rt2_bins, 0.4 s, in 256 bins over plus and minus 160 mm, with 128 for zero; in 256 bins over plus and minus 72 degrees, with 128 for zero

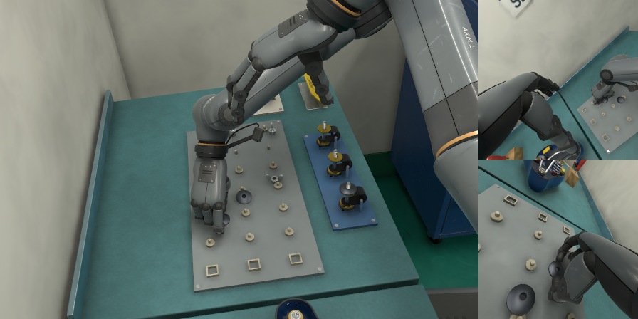R 629 -20 0, 0 1 -100, 20 98 1, 15, tips 17 24 108, 26 67 109, 6 44 68, -13 40 60. L 497 92 369, 0 0 -100, -100 0 0, 96, tips 17 13 122, 29 -106 123, 6 -107 125, -18 -107 121. Camera 516 642 753, 7 -75 -66, -100 -1 -8

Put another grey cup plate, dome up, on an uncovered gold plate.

0 118 122 148 128 128 129 254 128 128 128 128 128 128 128 128 128 128 129 127 128 128 128 128 128 128 0 128 128 128 128 128 128 128 128 128 128 128 128
